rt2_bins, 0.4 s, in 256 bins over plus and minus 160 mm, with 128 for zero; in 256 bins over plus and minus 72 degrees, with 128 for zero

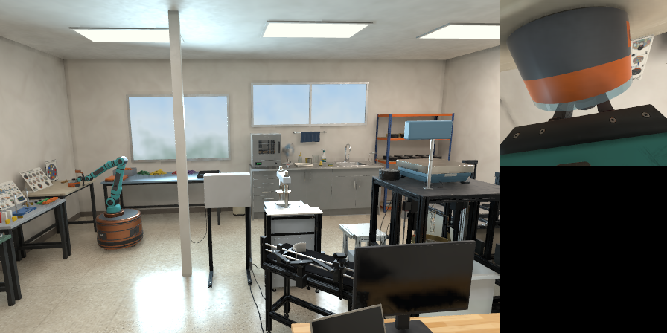R 552 -213 84, 91 -39 -15, 40 92 0, 34. Base. Camera -446 4394 897, -33 -93 -16, -94 33 -1

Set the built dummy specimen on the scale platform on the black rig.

0 127 125 188 124 120 128 191 128 128 128
